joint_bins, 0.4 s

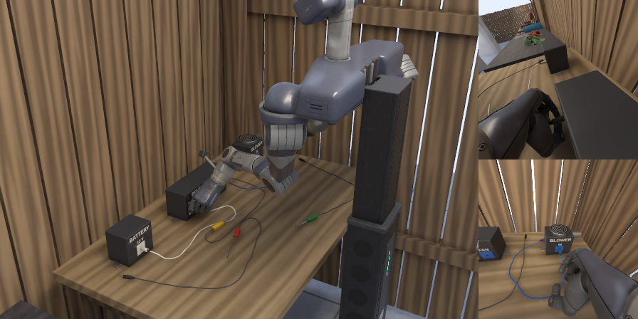R joints 107 84 -134 105 27 -6 87, 363 -405 132, 24 41 -88, 86 -50 0, 12, tips 17 28 107, 17 66 108, 6 44 74, -10 40 66, -21 39 60. L joints -56 42 40 39 -70 -83 142, 520 18 33, 40 3 -91, 5 -100 -1, 0, tips 15 -36 106, 18 -56 109, 7 -45 62, -10 -43 56, -22 -42 51. Torso joints 713. Base. Camera -475 1344 1048, 47 -77 -44, -86 -51 -1

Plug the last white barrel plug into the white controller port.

129 128 128 128 128 129 128 33 128 128 128 128 128 128 128 128 128 128 128 128 128 128 128 117 115 126 144 129 133 131 0 129 131 130 128 125 131 128 128 128 128 128 128 128 128 128 128 128 128 128
